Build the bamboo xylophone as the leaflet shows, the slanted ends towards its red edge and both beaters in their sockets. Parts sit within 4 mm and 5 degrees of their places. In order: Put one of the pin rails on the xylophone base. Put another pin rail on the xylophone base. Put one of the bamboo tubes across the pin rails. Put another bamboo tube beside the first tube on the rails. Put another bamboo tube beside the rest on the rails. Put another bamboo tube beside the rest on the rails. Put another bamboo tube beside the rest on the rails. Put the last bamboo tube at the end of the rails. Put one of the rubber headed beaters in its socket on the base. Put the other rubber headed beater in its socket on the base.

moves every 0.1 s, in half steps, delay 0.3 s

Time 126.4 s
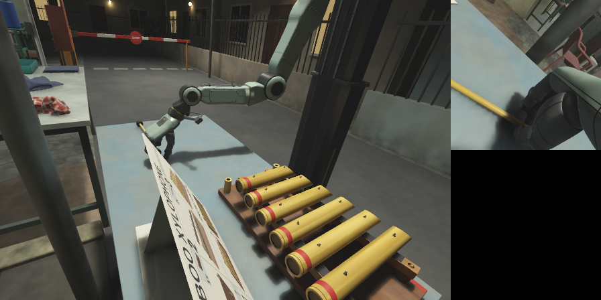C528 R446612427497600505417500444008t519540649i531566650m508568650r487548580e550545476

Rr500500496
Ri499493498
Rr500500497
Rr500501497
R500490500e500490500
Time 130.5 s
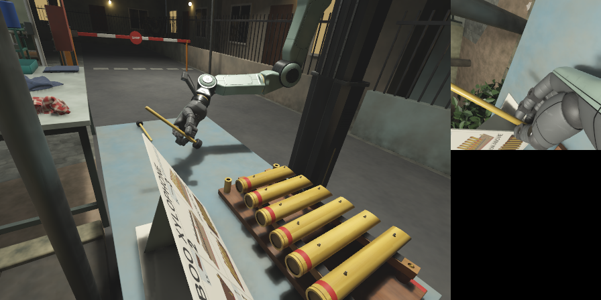C528 R475573401516503401446584494005t520542649i531566650m509568650r486552567e567533484

R536488481476516449500
R536486481477516451500
R535486482479514449500
R535486482477512448500
R535486482477512448500
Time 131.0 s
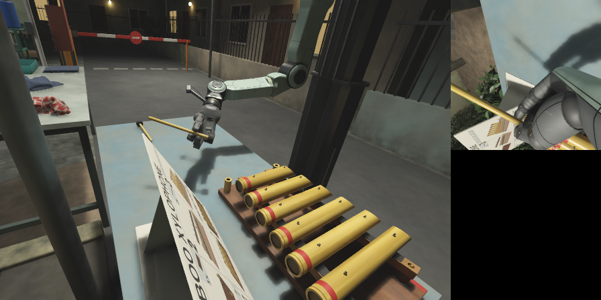C528 R483569395493477403488597478005t520542649i531566650m509568650r486552567e574534486

R535486482479512449500
R536484484480510448500
R536484484479508446500
R536486484479506446500
R535486485482506447500
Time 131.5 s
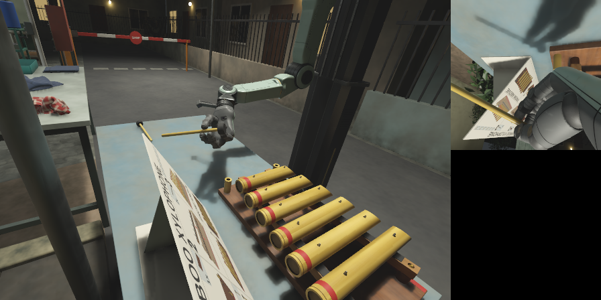C528 R492564391466468412530585457005t520542649i531566650m509568650r486552567e582534488

R533486486482506447500
R535486488480504445500
R535486488480502445500
R533490486482502447500
R532494488482502449500
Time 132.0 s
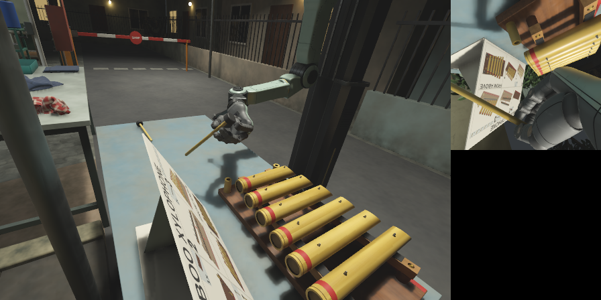C528 R501561387444477421563550441005t520542649i531566651m509568650r486552567e588534492

R529498490483500451500
R523508493487500461500
R514516495491500475500i498493497m499495498
R507512499495498488500
hold
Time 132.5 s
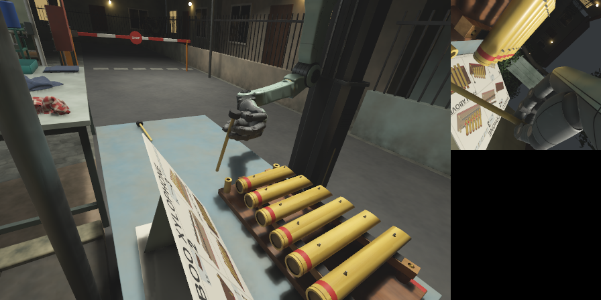C528 R509559383434495425575503434005t520542649i531566650m509568650r486552567e591533495

hold
R500500500
hold
R501504499501500501500
R501508499503500503500
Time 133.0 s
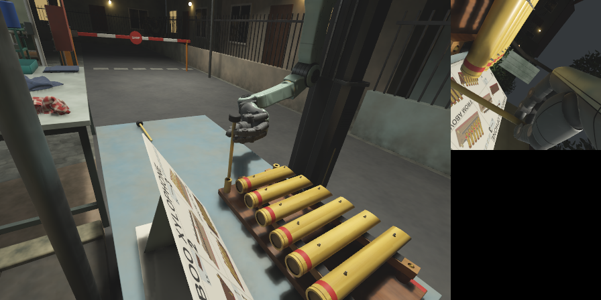C528 R511562383434500424575491435005t520542649i531565650m508568650r486552567e590533495

R500510500
R500508500
R500508500
R500508500
R500510500
R500508500
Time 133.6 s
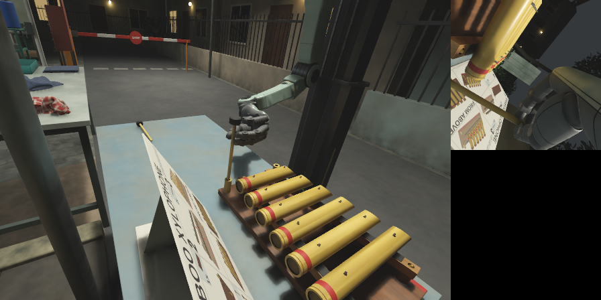C528 R512563383434500424575493435005t520542649i531565650m508568650r486552567e590533495

R500504500
hold
hold
R501514499
R504528499
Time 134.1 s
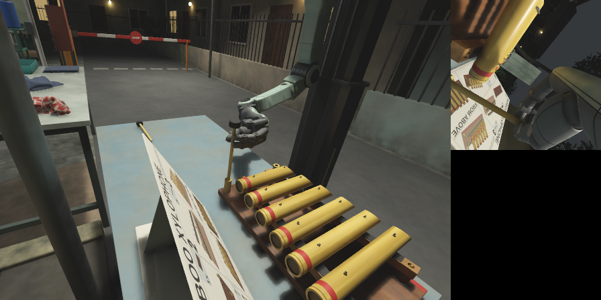C528 R512566383434500424575493435005t520542649i531565650m508568650r486552567e590533495

R504534499
R504534499
R503528500500500497500
R501522499
R500512500
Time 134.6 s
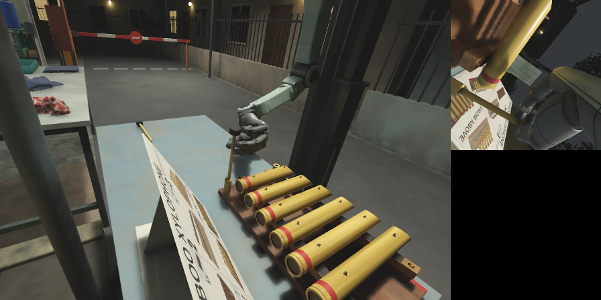C528 R512572382434499425575493435005t520542649i531565650m508568650r486552567e588533494

R500504500
hold
hold
Rt501505499i499497499m500498499
Rt501500500i501500500m500499500
Rt500499500i500501500m500501500
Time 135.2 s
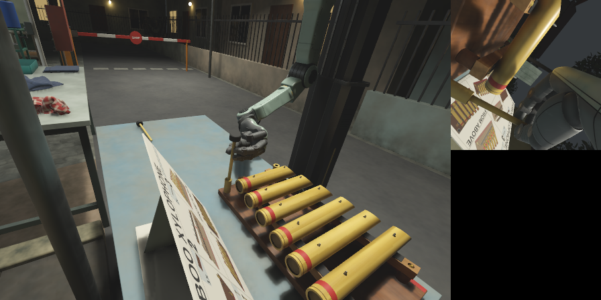C528 R512575382434500425575492435005t520542649i531565650m508568650r486552567e587534493

hold
Rt501500500i499501500m500501500
Rt501499500i500502500m500502500
Rt501495500i500505500m500505500r500500501
Rt500492500i500510500m500508500r500498506
Rt500492500i500512500m500509500r500499506
Rt500496500r500499506
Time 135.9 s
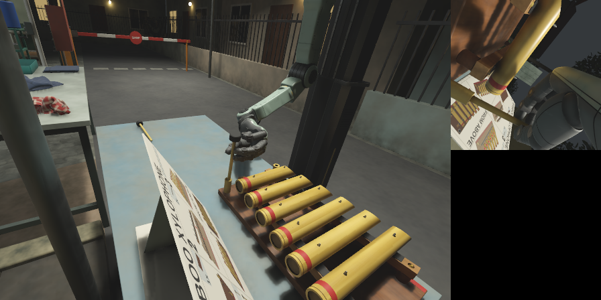C528 R513576382434500425575492435010t520540649i531567650m508570650r486552567e587534493

Ri500504500r501499506
Rr501499505
Rr500499504
hold
hold
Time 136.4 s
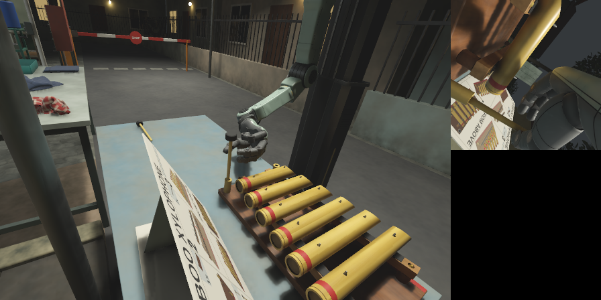C528 R513576382434500425575492435029t520531649i531580650m508580650r486550575e587534493

hold
R508500515499492501500
R515500529500486503500
R518498538500484503500
R512494540500484506500
R489492548503490524500
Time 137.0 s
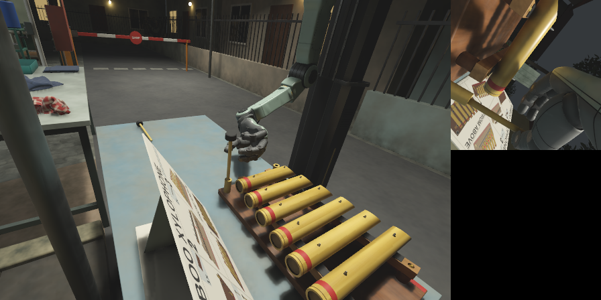C528 R514576384437500422578492438030t520531649i531580650m508580650r486549579e587534493

R463490555507500544500
R447494561510504553500
R441498563511504557500
R440500565511502560500
R438500566512502559500
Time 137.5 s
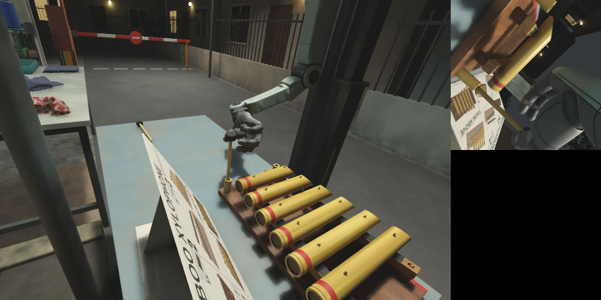C528 R511573397445489417582514444030t520531649i531580650m508580650r486549579e589533492

R436500563512502559500
R437500562512502559500
R436500563515500559500
R434500561515498559500
R434498561517496558500
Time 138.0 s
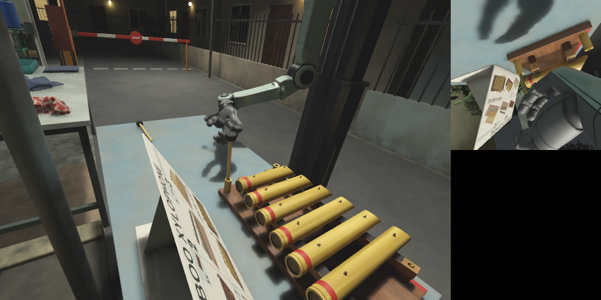C528 R495572415457470415560560448030t520531649i531580650m508580650r486549579e584534488

R434498561517496558500
R434498559517496558500
R434496559519494558500
R434494559521492556500
R435494556522492555500
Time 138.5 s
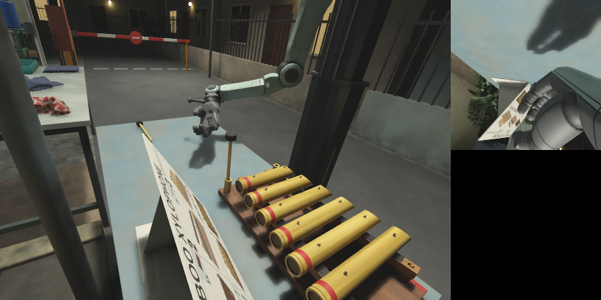C528 R478572432479464409519590460030t520531649i531580650m508580650r486549579e570533489

R436494554521490554500
R436494554523488552500
R437492553525488552500
R440492550525486552500
R442492549527486551500
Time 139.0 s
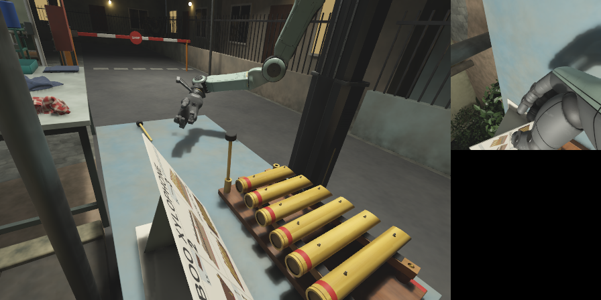C528 R462571448504478403472593478030t520531649i531580650m508580650r486549579e554530493

R441492548528486550500
R442490546530482548500
R442490546530482548500
R444490545531482547500
R447490542533480546500
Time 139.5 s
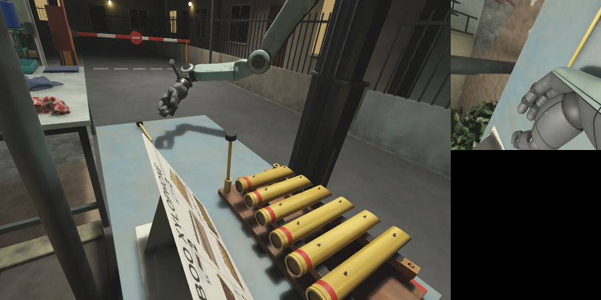C528 R446571462522510403432573492030t520531649i531580650m508580650r486549579e539524499

R450490540534478544500
R451490538536478543500
R453490537536478540500
R454490536537476539500
R456492531539474538500
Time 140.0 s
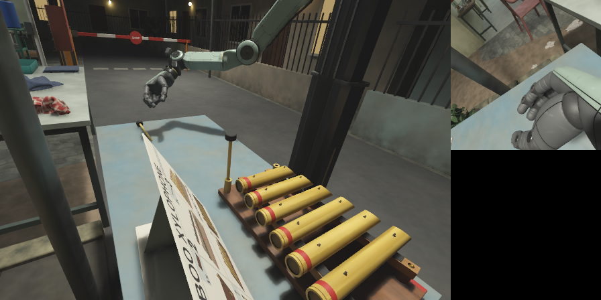C528 R431570474527549417408538492030t520531649i531580650m508580650r486549579e526517503

R459492529540474536500
R460492527541474533500
R463494528542472532500
R465494526544472531500
R465498523544472528500
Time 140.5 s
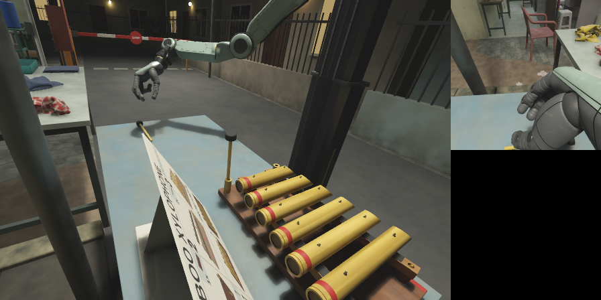C528 R418569485520583448403509477030t520531649i531580650m508580650r486549579e519512504

R468502521544472525500
R472510517541472522500
R481524512533478516500
R487532509523486511500
R494524505512492505500
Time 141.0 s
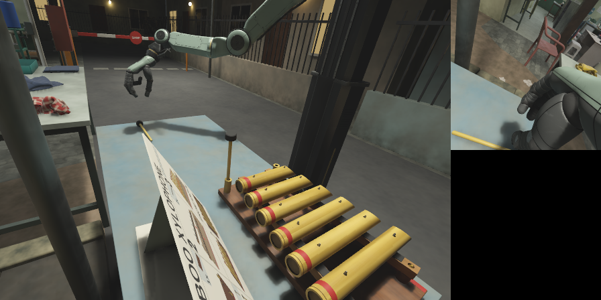C528 R408570494503599490412498452030t520531649i531580650m508580650r486549579e515509502

R499508501504498502500
hold
hold
R501500499
R501508499e500510500
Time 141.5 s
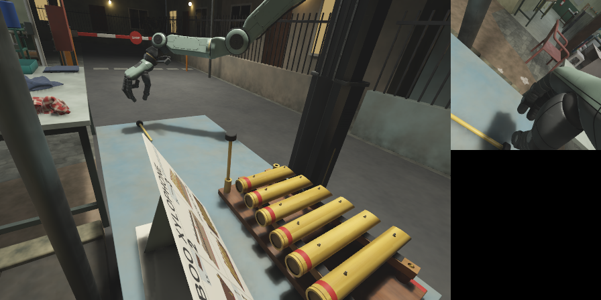C528 R405575496497600505417500444030t520531649i531580650m508580650r486549579e513508500

R500522500e500524500
R500538500e500536500
R500548500e499540501
R500550500e499540501
R500544500e500540500
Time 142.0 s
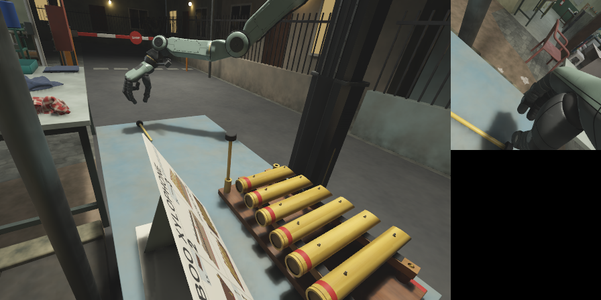C528 R405578496497600505417500444030t520531649i531580650m508580650r486549579e513510500

R500540500e500540500
R500536500e500540500
R500536500e500540500
R500538500e500540500
R500536500e500540500
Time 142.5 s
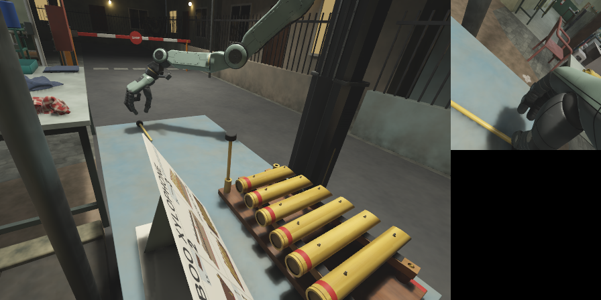C528 R405591496497600505417500444030t520531649i531580650m508580650r486549579e513521500

R500524500e503538500
hold
hold
hold
hold
